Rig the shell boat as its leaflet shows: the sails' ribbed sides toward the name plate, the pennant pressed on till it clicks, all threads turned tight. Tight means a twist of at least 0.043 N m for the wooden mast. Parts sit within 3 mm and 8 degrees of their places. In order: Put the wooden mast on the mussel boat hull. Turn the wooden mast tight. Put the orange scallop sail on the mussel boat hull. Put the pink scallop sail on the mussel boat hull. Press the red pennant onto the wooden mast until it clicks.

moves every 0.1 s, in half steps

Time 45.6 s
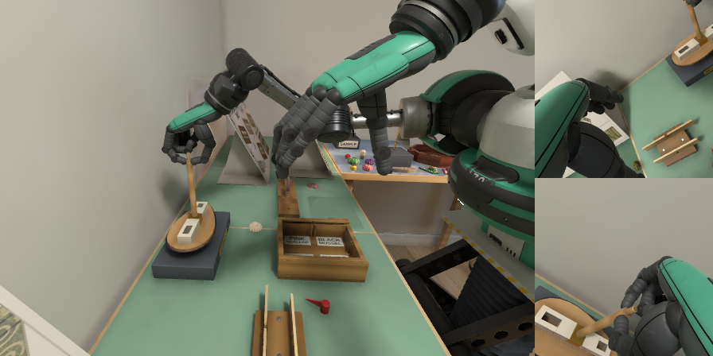C524 R462552372494600499400494503001t519534607i518557608m507544573r490541565l478540558e548539424 L522530317500600500600500498096t515512623i521394624m504394625r487393622l472396602e567519242

Rt502498500i500505500
Rt500497500
Rt497498500i503503500
Rt492500500i506499500
Rt490502500i509497500
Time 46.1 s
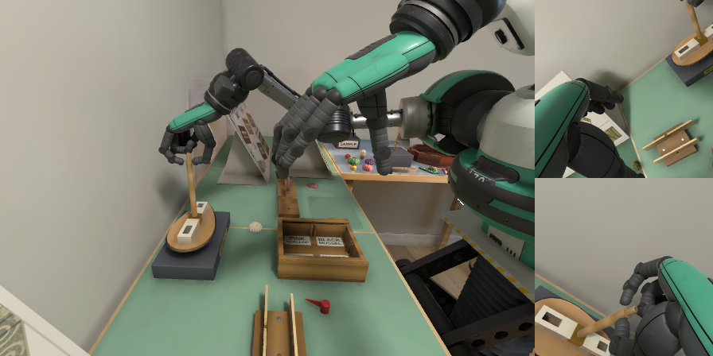C524 R462552372494600500400494503006t515532607i523561608m506544573r490541565l478540558e548539424 L522530316500600500600500498096t515512623i521394624m504394625r487393622l472396602e567519242

Ri507496499
Rt497504499i502495499
Rt502506499i497493498
Rt504508498i495492498
Rt505506499
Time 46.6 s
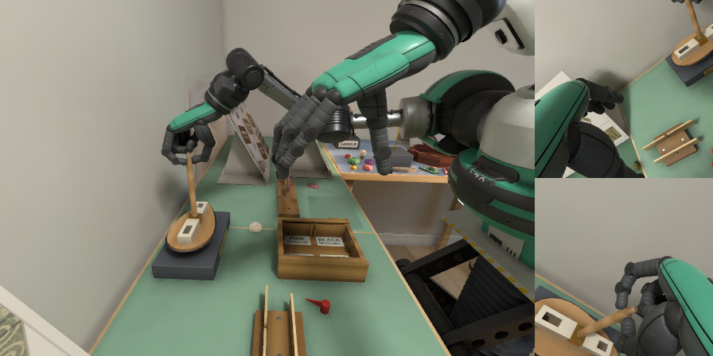C524 R462552372494600499400494503000t510536607i525554608m506544573r490541565l478540558e548539424 L522530316500600500600500498096t515512623i521394624m504394625r487393622l472396602e567519242

hold
Rt505505498
Rt506504497i497496497
Ri496496497
Rt507505497i496496497
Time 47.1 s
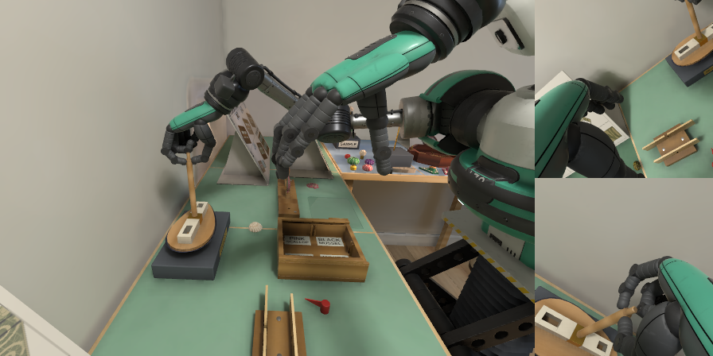C524 R462552372493600499400493503000t514535607i522556608m506544573r490541565l478540558e548539424 L522530316500600500600500498096t515512623i521394624m504394625r487393622l472396602e567519242

Ri497495497
Rt505506497i498495497
hold
Rt502500499i499501499
Rt502498499i499504499
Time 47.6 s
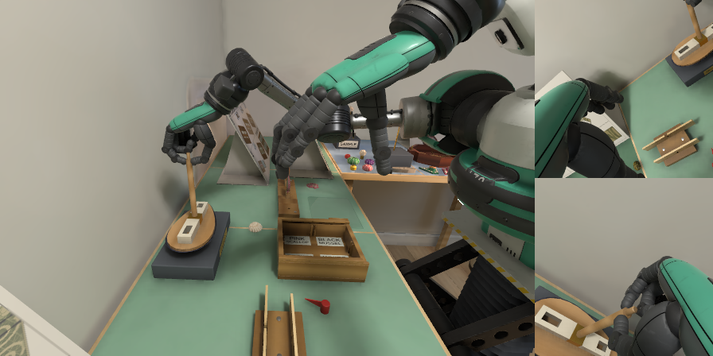C524 R462552372494600500400494503002t519534606i518557608m507544573r490541565l478540558e548539424 L522530316500600500600500498096t515512623i521394624m504394625r487393622l472396602e567519242

Ri499505500
Rt498498500i501503500
Rt493499500i505501500
Rt490501500i509498500
Rt491502500i509497500
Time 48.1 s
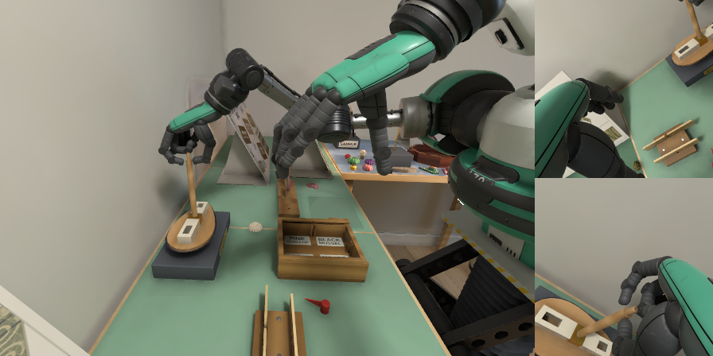C524 R462552372494600500400494503005t512532606i525560608m506544573r490541565l478540558e548539424 L522530316500600500600500498096t515512623i521394624m504394625r487393622l472396602e567519242

Rt495503500i504495499
Rt500505500i499494499
Rt504507499i496492498
Rt506506499i496493498
R500500500
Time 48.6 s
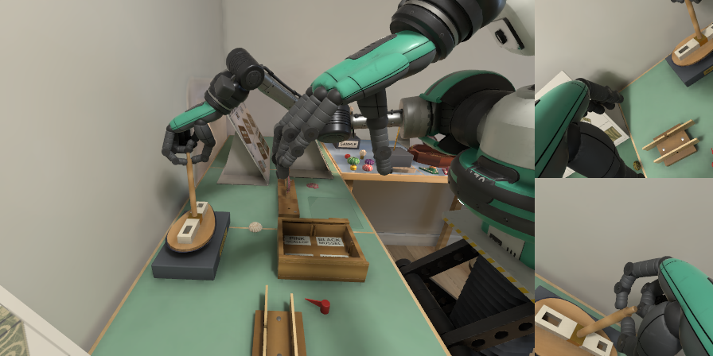C524 R462552372493600499400494503000t511536607i526554608m506544573r490541565l478540558e548539424 L522530317500600500600500498096t515512623i521394624m504394625r487393622l472396602e567519242

Ri497496498
Rt505504497i496496497
Rt506504497
Rt506505497i496496497
Rt506506497
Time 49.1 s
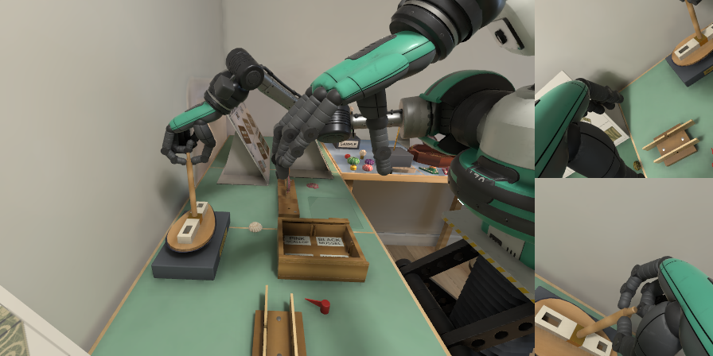C524 R462552372493600499400494503001t515534607i521556608m506544573r490541565l478540558e548539424 L522530316500600500600500498096t515512623i521394624m504394625r487393622l472396602e567519242

Rt505506497i497495497
Rt505506497
Rt502500500i499500500
Rt502499500i500502500
Rt501498500i499505500
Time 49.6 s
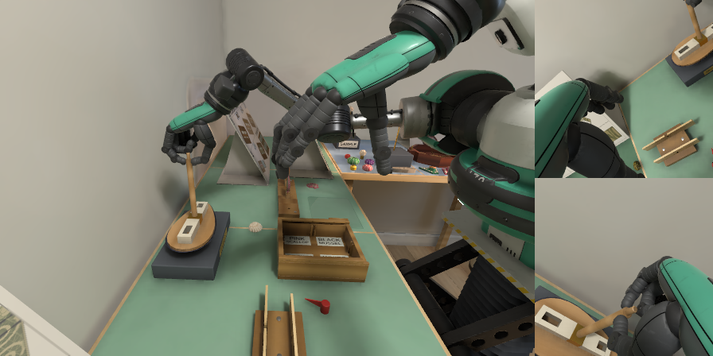C524 R462552372494600499400494503003t520533607i518558608m507544573r490541565l478540558e548539424 L522530316500600500600500498096t515512623i521394624m504394625r487393622l472396602e567519242

Rt500498499i500504499
Rt495499499i503502499
Rt491500500i507499500
Rt489502500i509497500
Rt493502500i507496500
